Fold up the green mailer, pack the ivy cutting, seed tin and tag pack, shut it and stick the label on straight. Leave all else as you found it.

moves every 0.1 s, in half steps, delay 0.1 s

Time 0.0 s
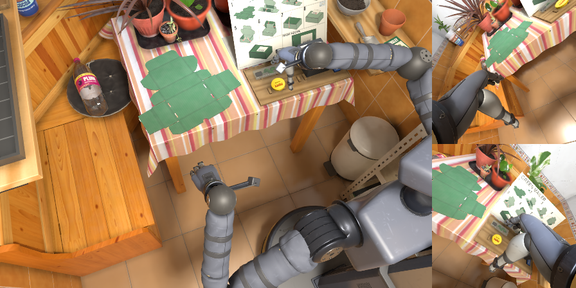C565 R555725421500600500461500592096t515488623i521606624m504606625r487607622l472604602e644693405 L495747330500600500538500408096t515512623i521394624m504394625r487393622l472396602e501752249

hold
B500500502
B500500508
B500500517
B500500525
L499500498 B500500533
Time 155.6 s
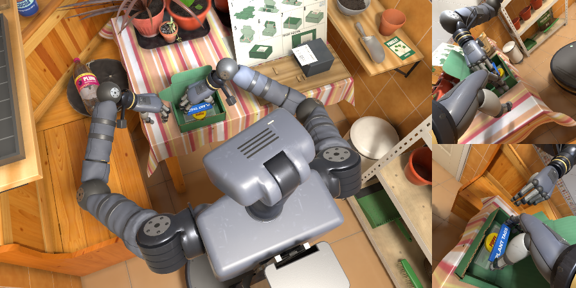C565 R482765412496599512405500468095t515490624i522600625m504601625r488592621l472593608e577736390 L446758396507600502403507476028t515474624i523432626m506432625r490459566l478461559e410733318

R500524500
hold
R499502498
Rt499511503m500497500
hold
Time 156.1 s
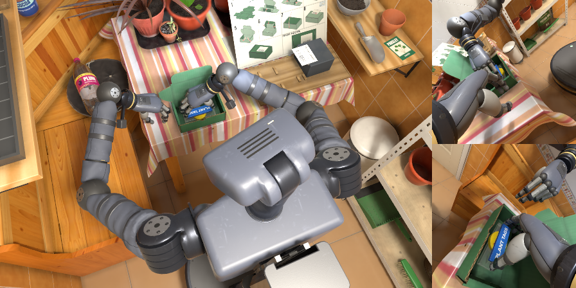C565 R482770412496599512405500468095t515490624i522600625m504601625r488592621l472593608e577738389 L446758396507600502403507476028t515474624i523432626m506432625r490459566l478461559e410733318

Rt500508502i500495501m500498500
Rt501503500i500498500m500499500
Rt501499500i500501500m500501500r500501500l500501500
Rt500498499i500502500m500502500r500503500l500502499
Rt500497499i500503500m500503500r500504500l500503499
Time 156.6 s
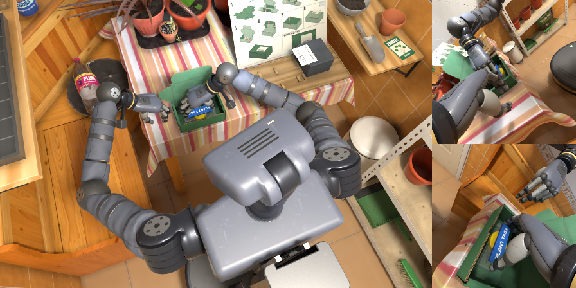C565 R482770412496599512405500468096t515488623i522601625m504602625r488593622l472593608e577738389 L446758396507600502403507476028t515474624i523432626m506432625r490459566l478461559e410733318

Rt500497499m500504500r500506500l500506498
Rt500492496i500511495m500510496r500518496l500514492
Rt500494497i499509496r500515496
Rr500511497l500508495
Rt500500499l500505497
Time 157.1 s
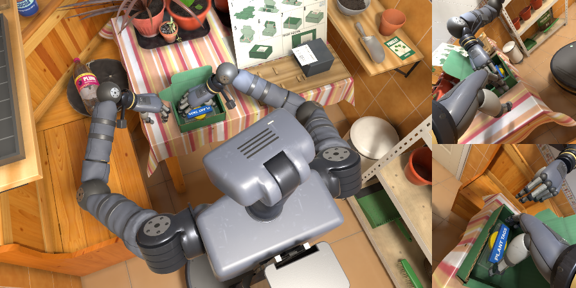C565 R482770412496599512405500468096t515481620i521612621m504612622r487611618l472606600e577738389 L446758396507600502403507476028t515474624i523432626m506432625r490459566l478461559e410733318

R500496500
R502474499
R506448498
R528436500
R553440506t500503502i500495503m500497502r500496502l500494504
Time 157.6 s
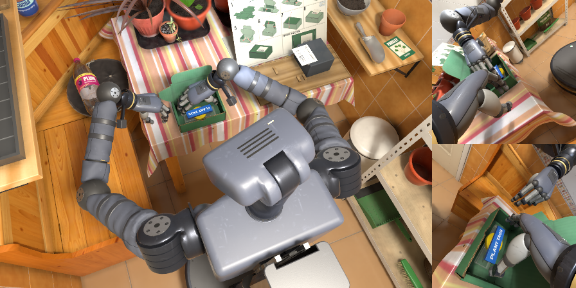C565 R483762412496599512405500468096t515482619i521613621m504613621r487614618l472610598e578736390 L446758396507600502403507476028t515474624i523432626m506432625r490459566l478461559e410733318

R578458515i500494504m500496503r500495503
R595476520t501507504i500490504m500492504r500492503l500493504
R602486521t501510504i500489503m500488503r500488502l500493504
R602488521t500510503i500490501m500488501r500489501l500494504
R596488524t500510501i500488500m500488500r500487500e577478484
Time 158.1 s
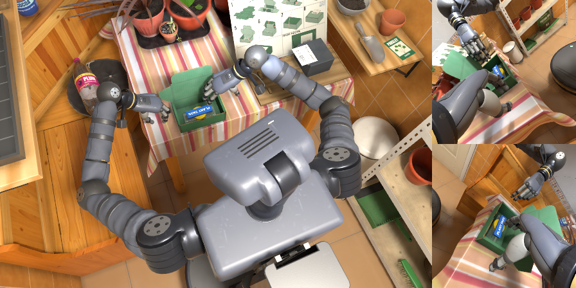C565 R507753416496599512405500468095t515490624i521600626m504602626r488601621l472601604e595732389 L446758396507600502403507476028t515474624i523432626m506432625r490459566l478461559e410733318

R589488526496502500500i500489500m500489500r500488500l500494503
R561488531484514504500t500510500i500495500m500489500r500495500l500492503
R533492530471526509500t500512500i500495500m500495500r500495500l500492502 L505500502t500501501i500501500
R514496527460536513500t500511500i500495500m500495500r500495500l500497501 L535502519498502505500t500497499i500503499m500503499
R507496525454542515500i500495500m500495500r500495500l500494500 L565506536496504508500t500498500i500502500m500502500
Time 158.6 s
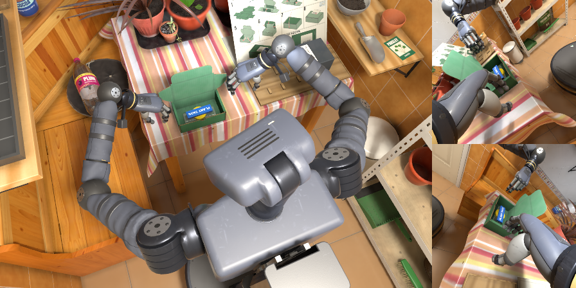C565 R524750423491600497402491482065t515507625i521587625m504587625r488588621l472588609e610728385 L447759396506600502403506476028t515475624i523432626m506432625r490459566l478461559e410733318

R504498526453544518500t500504500i500495500m500495500r500495500l500494500 L577510541497506510500t500494499i500503499m500503499
R504500526453544518500t500504500i500495500m500495500r500495500 L568518539498504511500t500499500i500502500m500502500e537492548
R499498526452544516500t500504500i500495500m500495500r500495500l500496500 L539536524500502511500t500497500i500502500
R496498525452544516500t500504500i500495500m500495500r500495500l500495500 L511550511499502509500t501490498i499505499m500505499r500500498l501500498
R496498525454544515500t500504500i500495500m500495500r500495500 L499542503498500507500t500501500i500499500m501500500r500500501l501500500
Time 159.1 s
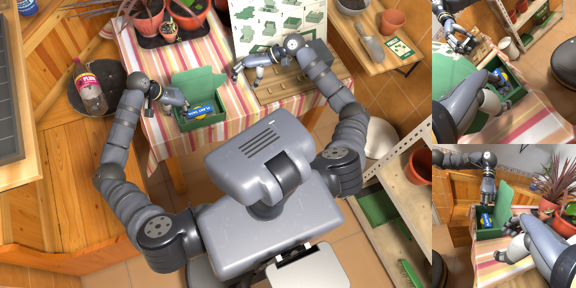C565 R524749429467586462408478531050t515514624i521579625m504579626r488580621l472581609e610732383 L462765405496600499402496480019t515470624i523436625m506436625r490459565l478461559e419732330

R496500525454544515500t500504500i500495500m500495500r500495500l500495500 L500524500500500504500t500495499i500503499m500504499r500500499l500500499
R498500524453544518500t500504500i500496500m500496500r500495500 L502516499t501488496i500507498m500507497r500500497l500500498
R496500523453544518500t500504500i500495500m500495500r500495500l500495500 L500516500501500502500t501484495i499509498m499508497r500500497
R495502521452546516500t500504500m500496500r500496500 L500518500500500504500t502483493i499509497m500507497r500500497l501499497
R489502523456542514500t500504500i500497500m500496500r500496500l500497500e513508484 L502522499498500507500t502482493i498510497m500507498r500500497
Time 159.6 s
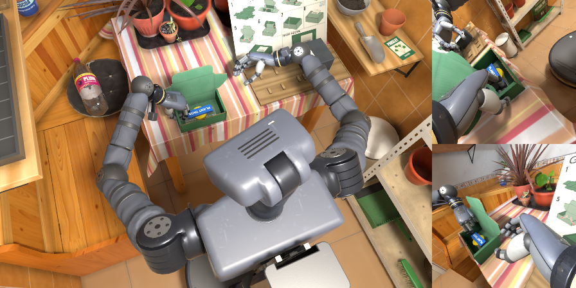C565 R522748436436558450433490574036t515520624i521571625m504571626r488572622l472573609e612737378 L462771405493600499402493480005t516462622i523441624m506442622r490459562l479461557e421734330

R466500547474526510500t500505500m500498500r500498500e474502516 L504530500496500508500t502482493i498511497m500507498l501499498
R442502567491508504500t500505499i500497499 L504536500496500508500t502481492r500500497l500500498
R421502547t500501500i501500500m500501500r500501500 L503540501496500508500i499508497l500500498
R420502515 L504538500496500508500r500499497l500500498
R449500500 L504530499
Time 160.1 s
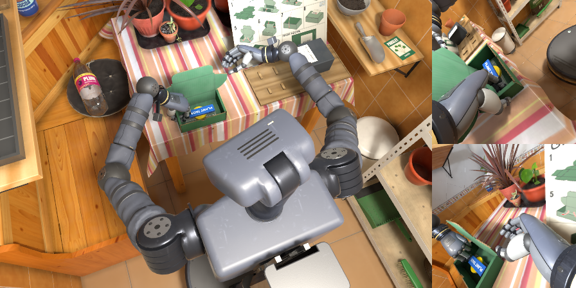C565 R508747446425545452446500584029t515525624i521568625m504569625r488570622l472571609e602738383 L463775406486599498403486480004t517463622i522444623m506445622r490459558l479460553e422734331

R481500501 L504526499
R495504504500502500500 Lr499499499l500499499
hold
R499502503 L502522499498502501500
hold
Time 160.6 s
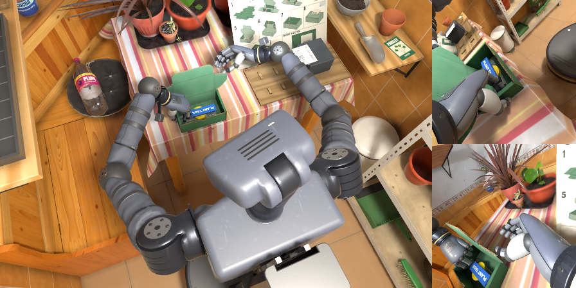C565 R503747446425545453446499584030t515524624i522569625m504570626r488570622l472571609e598738384 L463775406485599498403485480004t517465623i522445623m506446621r490458556l478459551e423734332

hold
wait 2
R500504504
R498506507
L499522498
R498502505
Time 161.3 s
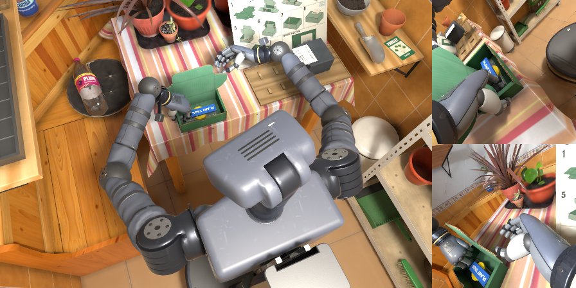C565 R503748446425545453447499584030t515524624i522569625m504570626r488570622l472571609e598738384 L463775406485599498403485480004t517465623i522445623m506446621r490458556l478459551e423734332

hold
hold
R507502489t500499500i499501500m500501500r500501500l500501500 Lt501477490i499507498m499504498r500499499
R514502474502500499500t500497500i499503500m500503500r500503500l500503500 Lt501476490
R511504468i500503500
R504504471t500496500i500503500m500503500r500502500l500503500
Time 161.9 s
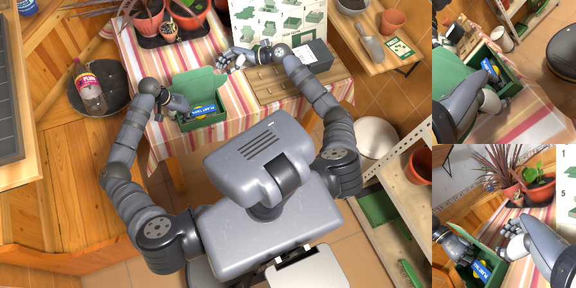C565 R504747443425546453447499585032t515524624i521570625m504571626r488571622l472573609e601739382 L463775406485599498403485480004t517464623i522445623m505446621r490457556l478459551e423734332

R497502475t500496500r500501500
R495502481t500495500i500502500m500502500r500502500l500502500
R491504486t500494500
R489504487t500494500l500502500
R487504488t501494501i500501500 L497522499
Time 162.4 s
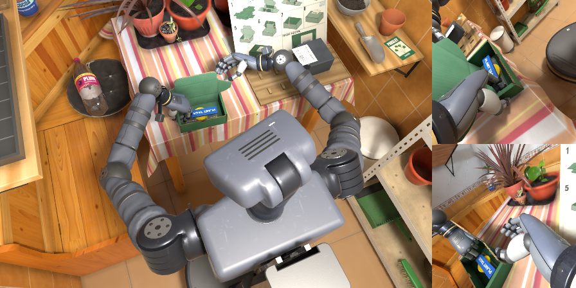C565 R504747437425546453447498585038t515521624i521574625m504574626r488575622l472576609e605740379 L463775406485599498403485481004t516464623i522445623m505446621r490457556l478459551e423734332

R485504489t501494501i500501500m500501500r500501500
R481506488t502493501
R481506488t502492501
R479506489t502491501
R477506489
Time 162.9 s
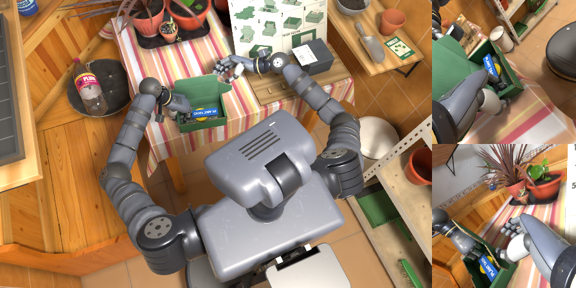C565 R502747434424546453447498585039t514521624i521575625m504575626r488576622l472577609e605741379 L464775406484599499403485481004t515465623i522446623m505446621r490457556l478459551e423734332

R477506489t502490501
R475506490t502497501i500497500m500496500r500497500l500497500
R475506490t502504500i500496500m500497500
R475506490t502513498i500492499m500496499r500494500l500494500e493500503
R477504496t502521494i500487497m500493498r500495500e493498505
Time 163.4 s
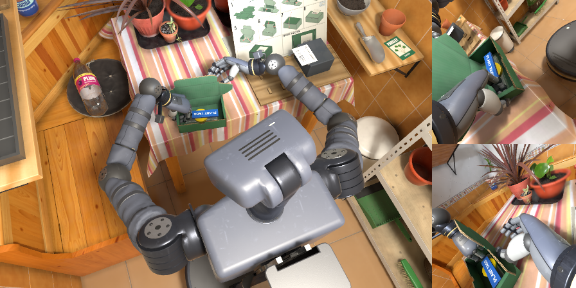C565 R497747432425546453446498584033t515525624i521573625m504573626r488574622l472575609e603742380 L464775406484599500403485482004t515465623i522446623m505446621r490457556l478459551e423734331

R478504500t502521494i500487497m500492498r500494500l501494500e489500506
R482504504t502516494i500489497m500492498r500495500l501495500e489502504
R488502507t501508498m500494499r500494500l500494500e493500503
R492502507t501506498i499494499m500495499r500495500l500495500
R494502507t498486507i500503503m500499502r500495500l500495500
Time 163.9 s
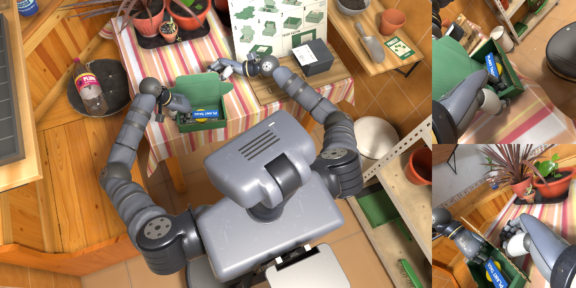C565 R492748431425546453446498584000t517548618i521558622m504562623r488565622l473567609e600741381 L464775406484599499403484481004t515465623i522446623m505445621r490457555l478459551e423734332

R494504507t498487507m500500503r500495500l500496500
R496504506i500500502m500499502r500497500l500497500 Lt503475489m500506498
Rt500497501i500501500m500501500
R497502503t501507498i500496499m500498499r500496500l500496500
R495502504t500504500i500496500m500496500
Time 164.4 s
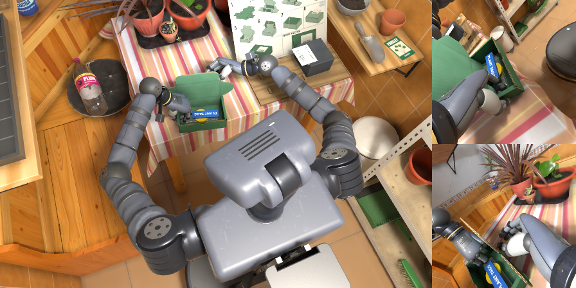C565 R491748431425546453446498584009t515536624i521560625m504561625r488558622l472560609e599741381 L464775406484599499403484481004t515465623i522446623m505445621r490457555l478459551e423734332

R494504502t500503500r500495500l500495500
R494504502t500502501i500496501m500496501r500495500l500495500 L494516500498498494500
Rt500503500i500495500m500495500 L491510499498498488500
Ri500495500m500495500 L491506499499498485500
Rt500507498i500495498m500498499 L491502499501498487500t502481493i500505498m500505498
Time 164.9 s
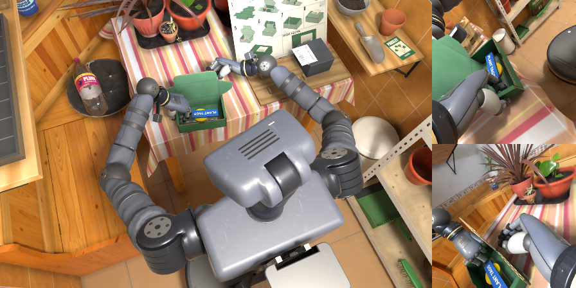C565 R490748432425546453447498584000t515542625i521554626m504554626r488551622l472553609e599741382 L463775406489599499402489481004t515464623i522445623m505445622r490457555l478459551e423735331

R500500500t502519493i499489496m500496498 L494500500501498491500t501494498i500502499m500502499
Rt502522491i499487494m500496497 L497500499t500501500i500500499m500500499
Rt502511496i499492497m500498499 L499488498500500494500t499501500i499501500
Rt501501499i500496498m500501500 L499470498501500491500
Ri500497499 L501454497502500493500t499500499i500499500m500498500
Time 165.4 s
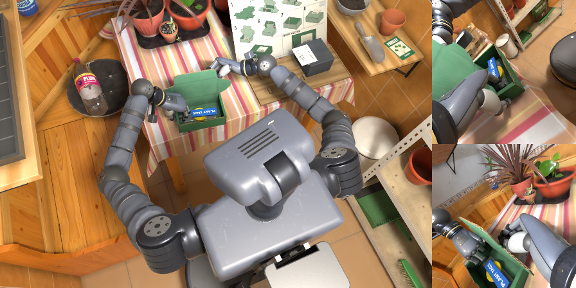C565 R490748432425546453446499584000t514546624i521553626m504552625r488551622l472553609e599741382 L462773406497600499402497480008t515467623i522444623m505444621r490457556l478459551e422735329

Rt501501499m501500500 L504446494500498496500t500503500i500496500m500495501
Rm500499500 L510444492503496497500t500506500i501490500m500492502r500500503l500500503
L517446494506490498500t500506501i501491501m501493502r500501504l500501503
Ri499497499 L528464500512476498500m501494502r500502507l501502506
L535484508518464497500i501498502r500501504
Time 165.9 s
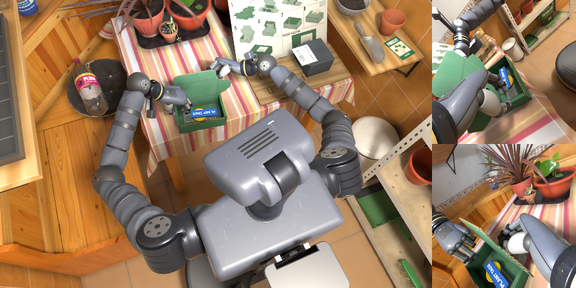C565 R490748432425546453446499584000t515543624i522553626m504552625r488551622l472553609e599741382 L465758405500600504403501474022t515473624i523435624m506436624r490458559l478459554e419733329

L538494511521460499500i501499501m500498501r500499503l500500503
L538494511520464497500m500499501r500500502l500500502
L526498507514478497500r500500502
L510500503506490500500i500499500
Lr500501501l501500501
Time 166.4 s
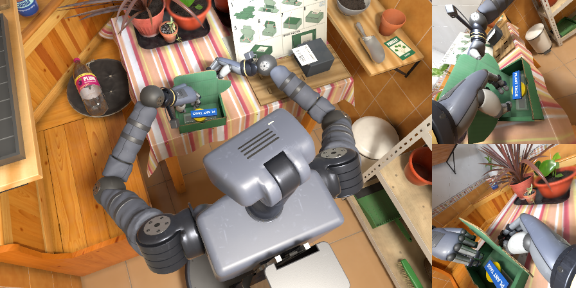C565 R490748432425546453446499584000t514543624i522553626m504552625r488551622l472553609e599741382 L474757408499598519415509448026t515474624i524433625m506433625r490458564l478461559e419739323

Lr500501501
hold
Lr500501501
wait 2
R501498497
hold
R501498497
hold
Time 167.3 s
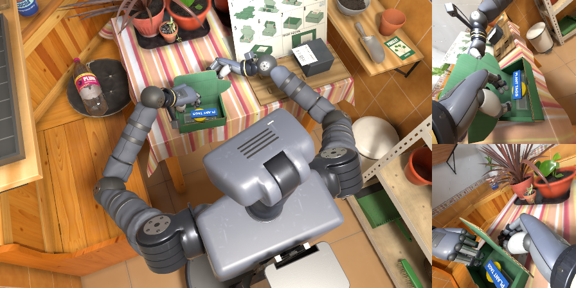C565 R491748431425546453446498584000t514543624i522553626m504552625r488551622l472553609e599741381 L474757408499598519415509448026t515474624i524433625m506433625r490460566l479461560e419739323

hold
hold
Lt509495501i501491501m500497501
Lt534480495i502472500m500482504r500502510l500500502
Lt549462481i503447489m500450500r497481544l498497523
Lt540447465i502440475m499433487r492432551l489470543
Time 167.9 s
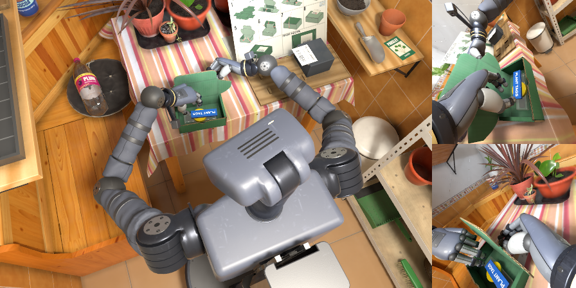C565 R491747431425546453446499584000t514543624i522553626m504552625r488551622l472553609e599741381 L474757408498598519415509448031t539463623i525412626m506420629r490462574l479461562e419739323

Lt510443457i500459476m498443478r493400519l483425527
Lt492459467r496418486l483423500
Lt492483486i500493492m499489491r500470486l490460490
Lt494496498i501499499m500498498r501496497l498491494
Lt496506509i502505506m500537518r501518511l500503502
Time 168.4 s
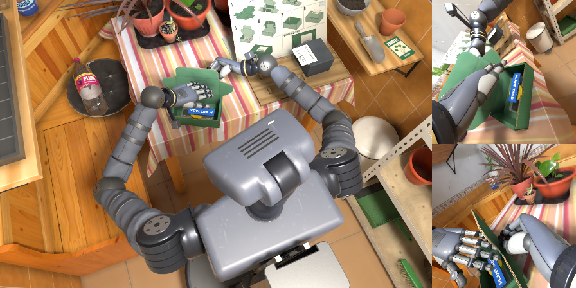C565 R491748431425546453446499584000t514544623i522553626m504552625r488551622l472553609e599741381 L474757408499598519415509448028t562399575i526360599m505353608r483363605l462385593e419739323

Lt489513515i502519516m500590505r504568511l505532512
Lt481518516i502524517m501600460r506595475l513569496
Lt477516510m501562442r505572443l515570464
Lt483509503i501509505l504539453
Lt491503501i500507504l505507469
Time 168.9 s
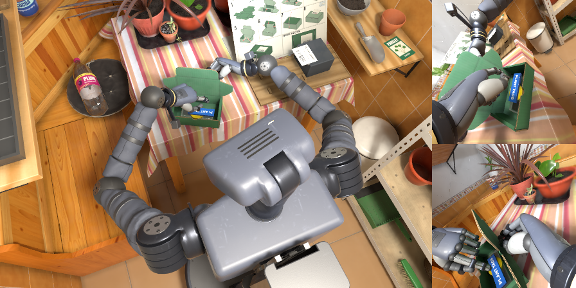C565 R491747431425546453446499584000t514544623i522553626m504552625r488551622l472553609e599741381 L474757408499598519415509448000t537418594i529384618m505461575r490463573l473463576e419739323

Lt498503501m500500493r500500494l503499489
R501500502 Lm500499495r500499496l502500496
R521502526500510500500t501501499i500499499m500501500r500501500l500501500 L479500501498510501500t501502500
R548502559500522500500t500498500i500501499m500502500r500503500l500503500 L455502504494526502500
R564506574498540501500t500487501i501511500m500507500r500510500l500508500 L450504510491540504500
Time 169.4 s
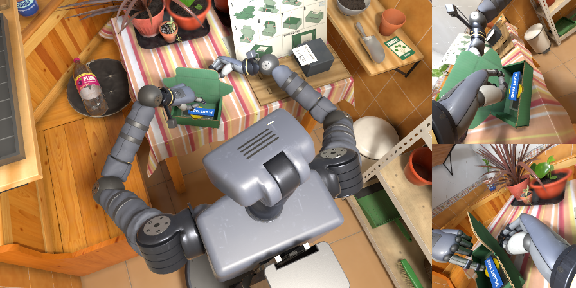C565 R494748436422546457451499587000t514543623i522553626m504553625r488551622l472553609e600741381 L471757408499598518412508452000t533422595i529390622m505460564r490462559l478463555e418739323

R565508572498554501500t500493501i500504501m500503501r500505500l500505500 L464506518486552503500
R563506564500560500500t500488500i500510500m500510500r500510500l500509500 L474504521485558506500
R557504560501558502500t500488500i499511500m500512500r500509500l500512500 L476502522487558505500
R537502542501540502500t501490500i499510499m500512500r500509500 L476504522487556505500
R516500520501518502500r500507500l501508500 L476506522487554505500
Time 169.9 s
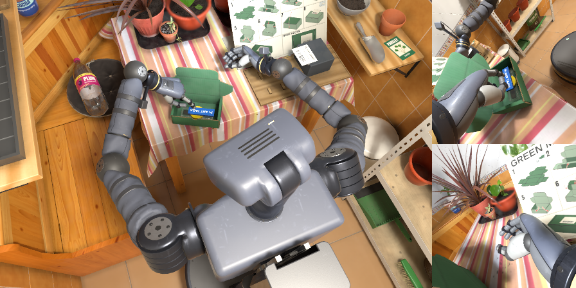C565 R510749455411545498498499600025t514527624i521567626m504566625r488565622l472568609e611740376 L462758412502600506400502500000t533422594i529390622m505460564r490462559l478463555e423727336

R505500507500506500500 L484502515491538504500
Rl500502500 L493500505496518501500
Rr500501500 L496502500
L497500499501500502500
L498500501
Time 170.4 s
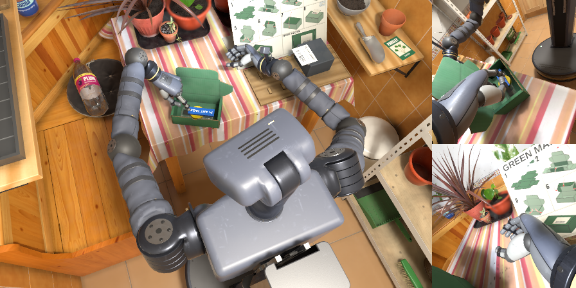C565 R511749457411545503502499600032t515524624i521570625m504571625r487571622l472573609e610742375 L459759415501600500403501524000t533422594i529390622m505460564r490462559l478463555e432717347

hold
hold
Lt499504505i499501500m500501502
Lt498522520i498502501m500501519r500500501
Lt491554531i496503502m500481548r500499503l500499501
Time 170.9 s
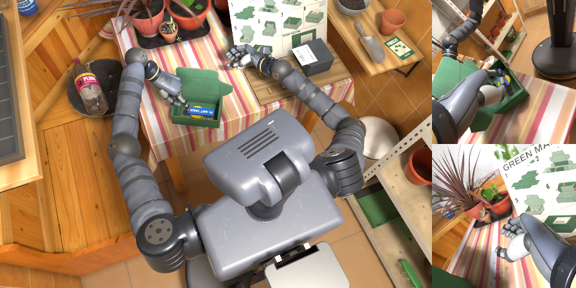C565 R511749457411545503502499600032t515523624i521570625m504571625r487571622l472573609e610742375 L459759415500600500403500524000t533424598i529391622m505461566r490462559l478463555e432717347

Lt487579523i496503502m500451555l501500501
Lt486565509i497503502m501441538r500498505l501499504
Lt490539497m501458512
Lt495515496m501476500r500499503
hold
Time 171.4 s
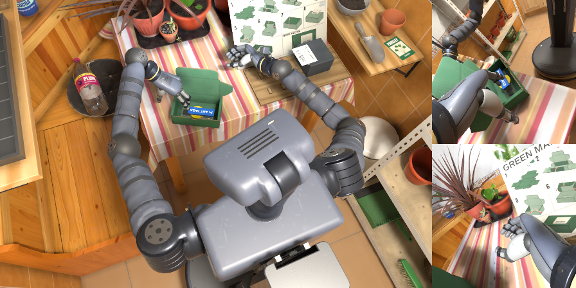C565 R511749457411545503502499600032t515523624i521570625m504571625r487571622l472573609e610742375 L459759415500600500403500524095t517509624i524394624m506403626r490460565l479462559e432717347

Lt499502499
Lm500498500
hold
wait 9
L501506502t500486502i500508501m500509500
L501510502t500483502i500512501m500512500
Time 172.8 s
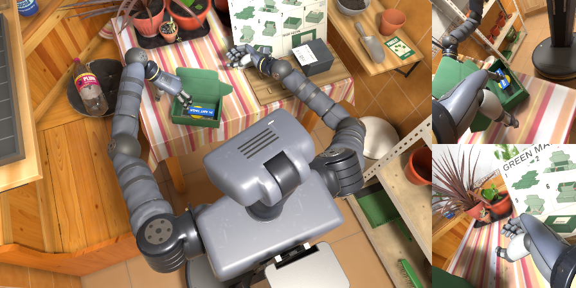C565 R511749457411545503502499600032t515523624i521570625m504571625r487571622l472573609e610742375 L459759415500600500403500524096t515511623i524395625m506394625r490460565l479461559e432717347

L501508502t500485501i500513500m500512500
Lt500489500i500511500m500512500
L500500500t500489500i500512500m500512500
Lt500486500i500512500m500512500
Lt500488500i500511500m500512500
